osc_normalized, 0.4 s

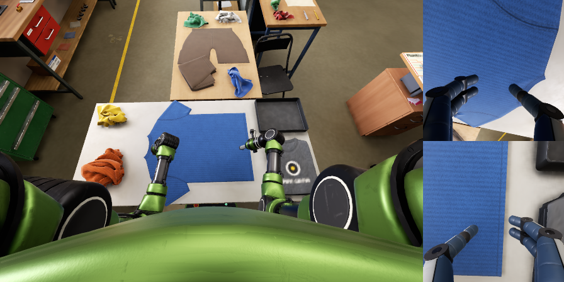R 445 -236 96, 21 1 -98, 13 -99 2, 52, tips 0 -35 146, 12 34 146, -12 34 146. L 420 255 123, 21 0 -98, -20 98 -4, 52, tips 0 35 145, 12 -34 147, -12 -34 147. Base. Head -1 66. Camera 92 -2 1016, 40 -1 -92, -2 -100 0

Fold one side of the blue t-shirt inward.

[-0.207, -0.003, -0.067, 0.078, 0.078, -0.389, 0.17, 0.000, 0.000, 0.000, 0.000, 0.000, 0.000, 0.000, 0.000, 0.000, -0.341, -0.005, -0.108, 0.070, 0.079, -0.384, 0.17, 0.000, 0.000, 0.000, 0.000, 0.000, 0.000, 0.000, 0.000, 0.000, 0.000, 0.000, 0.000, 0.000, 0.000]
